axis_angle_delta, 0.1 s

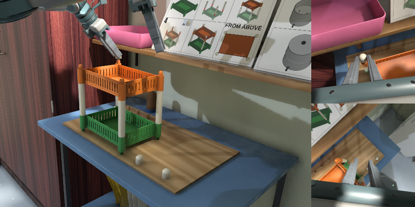R 570 -222 1142, 16 -32 -93, -90 -43 0, 31. L 716 77 1066, 60 -22 -77, -35 -94 0, 24. Base. Camera -187 -693 1275, 80 50 -34, 55 -84 4

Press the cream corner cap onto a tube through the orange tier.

right position: 0.0 0.0 0.0
left position: -0.1 0.0 -1.6; gripper: 0.0
base: 0.0 0.0 0.0
